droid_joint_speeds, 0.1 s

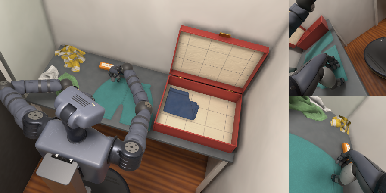R joints 68 -1 -68 42 74 -53 -32, 672 79 18, 7 -3 -100, 43 90 0, 36, tips 15 21 125, 21 73 125, 4 73 125, -12 73 122, -28 75 109. L joints 64 63 -87 119 92 -47 -38, 392 161 16, 0 0 -100, -9 100 0, 36, tips 15 -21 125, 21 -73 125, 4 -72 125, -12 -73 122, -27 -75 109. Torso joints 654. Base. Camera -348 -343 1484, 54 11 -83, 30 -95 7

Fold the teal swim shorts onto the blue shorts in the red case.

[0.00, 0.00, 0.00, 0.00, 0.00, 0.00, 0.00, 0.62, 0.000, 0.000, 0.000, 0.000, -0.011, 0.000, 0.000, 0.000, 0.000, 0.000, 0.000, 0.000, 0.000, 0.000, 0.000, 0.00, 0.00, 0.00, 0.00, 0.00, 0.00, 0.00, 0.62, 0.000, 0.000, 0.000, 0.000, 0.000, 0.000, 0.000, 0.000, 0.000, 0.000, 0.000, 0.000, 0.000, 0.000, 0.000, 0.000, 0.000, 0.000, 0.00]
